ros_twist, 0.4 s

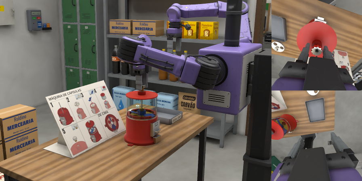R 463 -312 1183, 0 0 -100, 0 -100 0, 94. L 475 15 1038, -1 0 -100, -5 100 0, 47. Base. Camera -351 1366 1420, 52 -82 -25, -84 -54 0

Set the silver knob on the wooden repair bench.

right_twist: {linear: {x: 0.000, y: 0.000, z: 0.000}, angular: {x: 0.00, y: 0.00, z: 0.00}}
right_gripper: {position: 0.094}
left_twist: {linear: {x: 0.000, y: 0.001, z: -0.001}, angular: {x: 0.01, y: 0.00, z: -1.30}}
left_gripper: {position: 0.047}
cmd_vel: {linear: {x: 0.000, y: 0.000}, angular: {z: 0.000}}
